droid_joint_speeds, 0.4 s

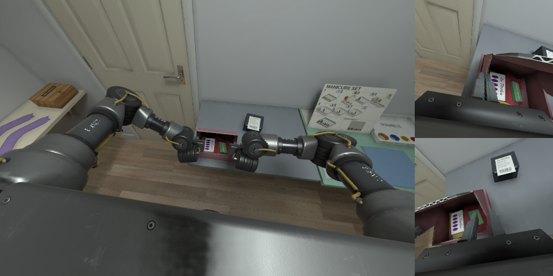R joints 60 18 -96 109 -75 -81 -2, 513 -96 177, 75 4 -66, -4 -99 -11, 26. L joints 73 16 -124 105 -44 -77 -11, 540 129 151, 79 1 -61, 3 -100 3, 2. Torso joints 917. Base. Head 8 56. Camera 119 9 801, 55 8 -83, 14 -99 0

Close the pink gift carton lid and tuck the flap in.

[0.45, 0.69, -0.39, 0.26, 1.64, 1.17, -0.82, 0.77, -0.03, 0.01, 0.05, 0.00, -0.04, -0.02, -0.01, 1.00, 0.001, 0.000, 0.000, 0.000, 0.00, 0.00]
